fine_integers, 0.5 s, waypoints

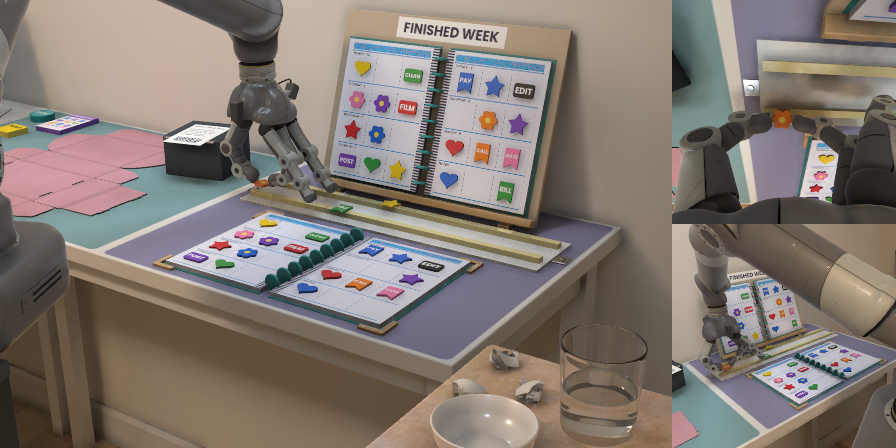R 650 -204 32, 0 -2 -100, -41 -91 2, 24, tips 0 -27 158, 30 116 165, 0 21 160, -30 118 163. Base. Camera -916 -667 589, 91 20 -36, 21 -98 -2
65036,-20372,3225,30552,-6571,6,2413,0,-2691,15768,3035,11571,16469,0,2052,15983,-3034,11772,16260,0,0,0

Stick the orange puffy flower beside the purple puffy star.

58526,-25880,5593,30552,-6679,11,917,0,-2510,15659,3034,11414,16527,0,1685,15830,-3034,11024,16752,-15,0,0
